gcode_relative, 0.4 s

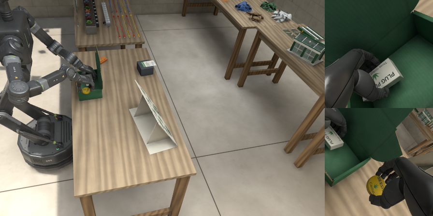R 389 -291 168, 0 0 -100, 91 42 0, 47, tips 14 14 124, 21 76 125, 4 77 126, -13 71 122, -28 73 109. L 415 -51 55, 0 0 -100, -100 3 0, 51, tips 15 -12 124, 21 -78 125, 4 -77 124, -13 -75 122, -28 -75 109. Base. Camera 440 -1676 1324, 25 67 -70, 96 -26 9

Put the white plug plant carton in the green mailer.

T1 G91 G1 X0.0 Y0.0 Z0.0 A0.0 B0.0 C0.0 S32.4
T1 M100 (middle) 0.9 -0.7 -0.4
T2 G91 G1 X-0.1 Y0.4 Z-22.8 A0.1 B0.1 C0.0 S50.1
T2 M100 (thumb) 0.4 10.9 1.0
T2 M100 (index) 0.2 -5.2 -0.2
T2 M100 (middle) 0.0 -3.3 0.6
T2 M100 (ring) -0.1 -2.7 0.2
